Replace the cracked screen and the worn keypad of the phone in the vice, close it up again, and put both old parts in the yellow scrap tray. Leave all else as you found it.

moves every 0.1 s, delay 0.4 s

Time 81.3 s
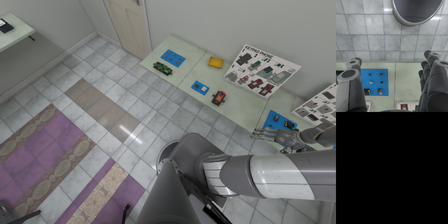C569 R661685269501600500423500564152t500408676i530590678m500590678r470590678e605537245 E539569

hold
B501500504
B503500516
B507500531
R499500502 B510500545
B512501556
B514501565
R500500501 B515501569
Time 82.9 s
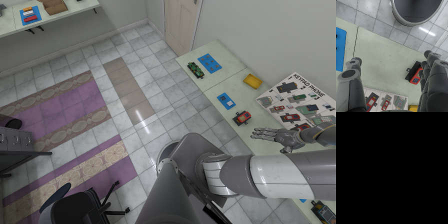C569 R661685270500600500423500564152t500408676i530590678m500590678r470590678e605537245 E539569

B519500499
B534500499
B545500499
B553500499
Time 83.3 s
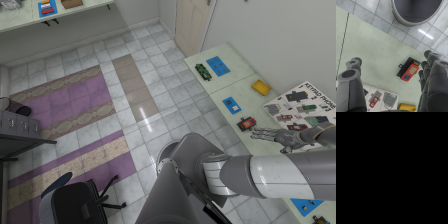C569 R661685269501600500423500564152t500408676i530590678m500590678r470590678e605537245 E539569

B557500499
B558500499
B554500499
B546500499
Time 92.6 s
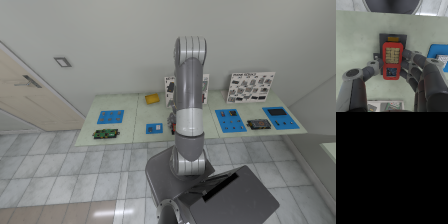C555 R516717368500600501400500496042t500467676i530532678m500532678r470532678e518551346 E472555

R502498500
R501498500
R499498500
R499497499
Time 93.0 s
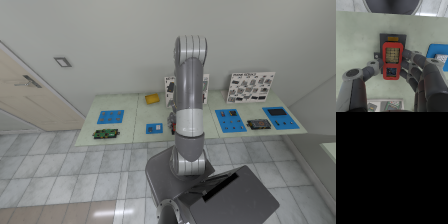C555 R516716368500600501400500495042t500467676i530532678m500532678r470532678e517550345 E472555

R500496499
R500496499
R500496500
R499495500
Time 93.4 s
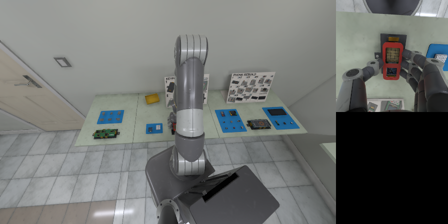C555 R516715368500600501400500495042t500467676i530532678m500532678r470532678e518549344 E472555

R500495500
R500497500
R500499500
hold
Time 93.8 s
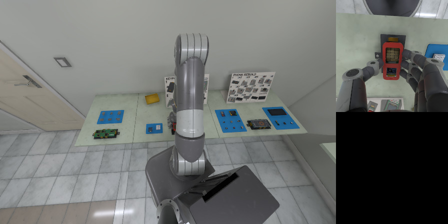C555 R516713368500600501400500496042t500467676i530532678m500532678r470532678e518548343 E472555

hold
hold
hold
hold
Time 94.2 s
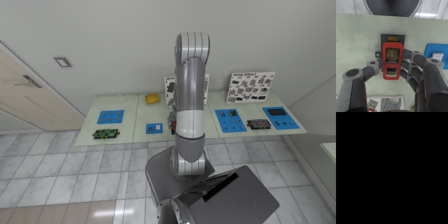C555 R516712368500600501400500496042t500467676i530532678m500532678r470532678e518547342 E472555

hold
R502496500
R504491500
R509488501
R515490502
R523495503
R530498503
R535500503
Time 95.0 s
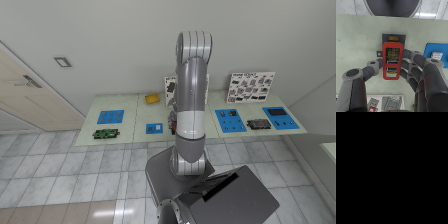C555 R518709368500600501400500496042t500467676i530532678m500532678r470532678e520545339 E472555

R537500503
R538501502
R538502501
R535504500
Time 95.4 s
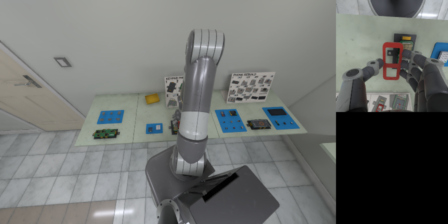C555 R530708369500600501400500495042t500467676i530532678m500532678r470532678e529544338 E472555

R531507500
R522516500
R512523501
R505525500
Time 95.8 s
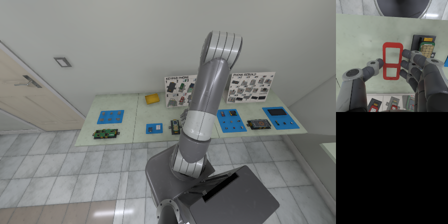C555 R545708370500600501400500495042t500467676i530532678m500532678r470532678e539545337 E472555

R501521500
R500514500
R499510500
R499506500
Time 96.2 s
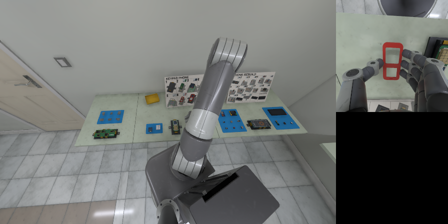C555 R553716370500600500400500495042t500467676i530532678m500532678r470532678e547551340 E472555

R499504500
R499503500
R500504500
R501503501
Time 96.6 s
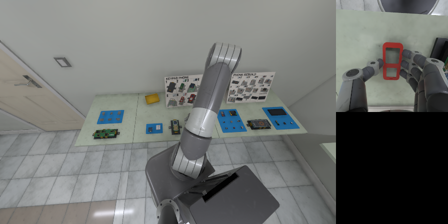C555 R553723370500600500400500496042t500467676i530532678m500532678r470532678e548557346 E472555

R501503501
hold
hold
Rt500517495i500490498m500490498r500490498
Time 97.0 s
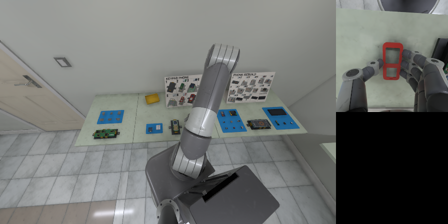C555 R553724370500600501400500496042t500467676i530532678m500532678r470532678e548558347 E472555

Rt500506498i500497499m500497499r500497499
Rt500499500i500501500m500501500r500501500
Rt500498500i500502500m500502500r500502500
Rt500497500i500503500m500503500r500503500
Rt500496500i500505500m500505500r500504500
Rt500494500i500507500m500507500r500507500
Ri500507500m500507500r500507500
Rt500497500i500506500m500506500r500506500
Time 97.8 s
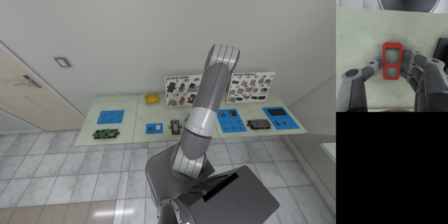C555 R553725370500600501400500496046t500464676i530534678m500534678r470534678e548559347 E472555

Ri500502500m500502500r500504500
hold
Ri500499500m500499500r500501500
Ri500498500m500498500r500498500
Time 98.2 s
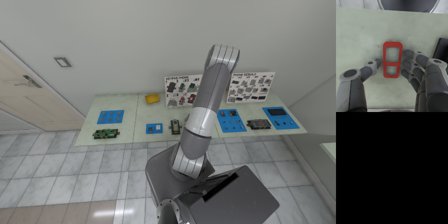C555 R553725370500600501400500496058t500459676i530540678m500540678r470540678e548559347 E472555

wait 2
R499494500
R499488500r500499500
R498481500r500499500
R496478501e491482487
R487478502
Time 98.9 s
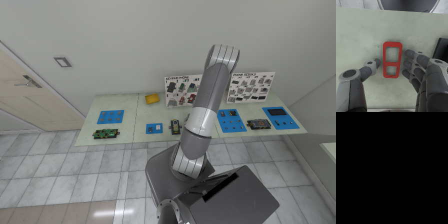C555 R553725370500600501400500496058t500459676i530540678m500540678r470541678e548559347 E472555

R477480503
R471485505
R470489505
R472492506
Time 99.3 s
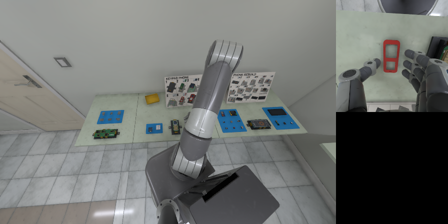C555 R551716370500600501400500496058t500459676i530540678m500540678r470540678e543551342 E472555

R476494505
R483495504
R489496503
R495498502
